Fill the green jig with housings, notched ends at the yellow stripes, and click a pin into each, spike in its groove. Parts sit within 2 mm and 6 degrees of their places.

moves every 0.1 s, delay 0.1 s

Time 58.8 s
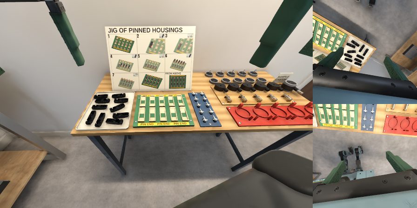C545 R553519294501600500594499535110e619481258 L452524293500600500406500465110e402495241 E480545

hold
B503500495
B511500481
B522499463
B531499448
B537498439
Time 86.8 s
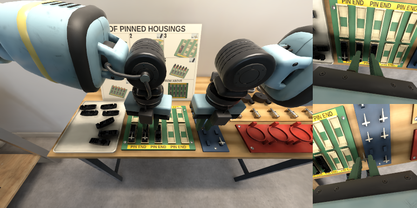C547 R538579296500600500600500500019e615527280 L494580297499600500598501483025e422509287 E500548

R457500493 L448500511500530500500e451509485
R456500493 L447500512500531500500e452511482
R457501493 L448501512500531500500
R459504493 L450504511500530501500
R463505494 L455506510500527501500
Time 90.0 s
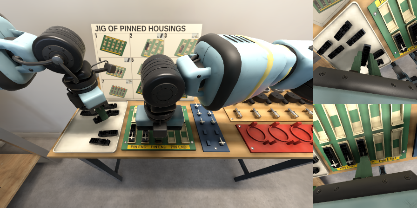C547 R504584290500600500600500500000e581526294 L456578305500600500572500430018e387517272 E500548

R500509500 L506500499500488500500
L505500499500487500500
R500503500 L505501500500487500500
R501497500 L507500500500487500500
R504489501 L512500498500487500500e510494505
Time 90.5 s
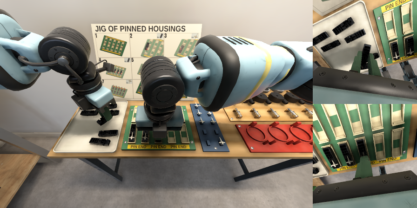C547 R504584290500600500600500500000e581526294 L459578304499600501585501447018e389516273 E500548

R511483503500500500525 L520500496500487500500e516491508
R525488508 L534500493500488500500e527491515
R540495513 L546500492500488500500e538489519
R551499516 L554501491500487500500e546489520
R557500518e552504478 L557500490500487499500e550490518
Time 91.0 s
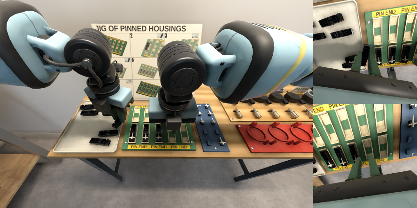C547 R515579293500600500600500500025e591524291 L473578302499600500595501468018e401511279 E500548

R558501519e552504474 L557501489500487499500
R558501518 L557502489500487500500
R555505517 L554505490500488500500
R550507516 L549507491500489499500
R536507512 L535507493500492499500
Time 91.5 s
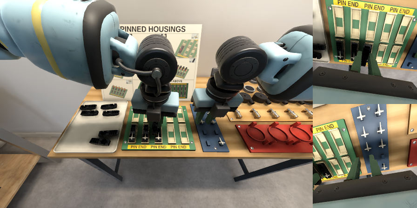C547 R545580303499600500600501500025e617529278 L503579297499600500600501492018e430508288 E500548

R522505508 L521505496500495500500
R510503504 L509503498
hold
hold
hold
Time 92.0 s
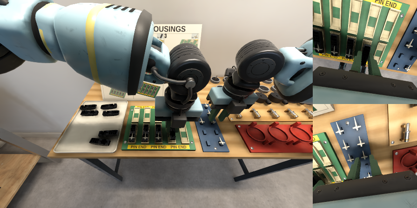C547 R556583307500600500600500500025e624532272 L514582295499600500600501501018e440509289 E500548

hold
R499505499 L500506501
R498509499 L500513501500499500500
R499510499 L500514501
R500508500 L500511500
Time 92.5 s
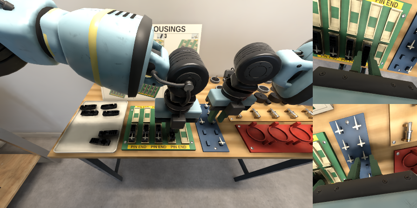C547 R556585307500600500600500500025e624533273 L514584296499600500600501501018e441510290 E500548

L500506500
R500501500500500500491 L500502500500500500510
L500501500500500499507
hold
L500500500500500500500
